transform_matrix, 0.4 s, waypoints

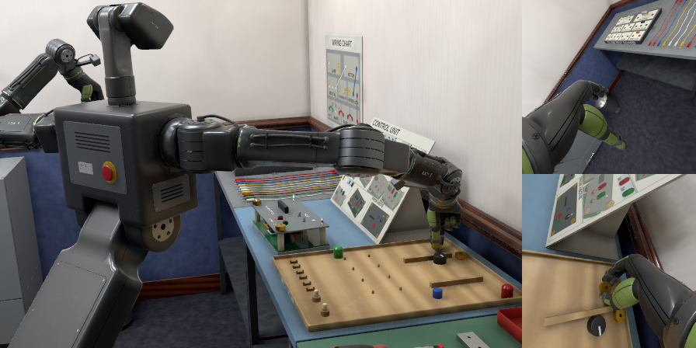R 520 -526 31, -2 -1 -100, 95 32 -2, 18, tips 15 29 124, 24 62 126, 6 62 125, -10 41 58, -22 41 53. L 300 500 322, -1 0 -100, -94 -35 1, 96, tips 15 12 123, 21 -106 124, 4 -106 125, -13 -107 122, -28 -104 102. Base. Camera -821 -1066 579, 75 61 -25, 62 -78 -5
right matrix: -0.324 0.946 -0.017 0.520 0.946 0.324 -0.007 -0.526 -0.001 -0.018 -1.000 0.031; gripper: 0.018; thumb: 0.015 0.029 0.124; index: 0.024 0.062 0.126; middle: 0.006 0.062 0.125; ring: -0.010 0.041 0.058; little: -0.022 0.041 0.053
left matrix: 0.346 -0.938 -0.005 0.300 -0.938 -0.346 -0.002 0.500 0.000 0.005 -1.000 0.322; gripper: 0.096; thumb: 0.015 0.012 0.123; index: 0.021 -0.106 0.124; middle: 0.004 -0.106 0.125; ring: -0.013 -0.107 0.122; little: -0.028 -0.104 0.102
base: 0.000 0.000 0.000

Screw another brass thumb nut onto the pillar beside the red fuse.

right matrix: -0.357 0.934 -0.017 0.514 0.934 0.357 -0.006 -0.520 0.000 -0.018 -1.000 0.093; gripper: 0.002; thumb: 0.017 0.041 0.121; index: 0.023 0.054 0.123; middle: 0.006 0.057 0.123; ring: -0.010 0.041 0.057; little: -0.022 0.042 0.051
left matrix: 0.346 -0.938 -0.004 0.299 -0.938 -0.346 -0.003 0.500 0.001 0.005 -1.000 0.322
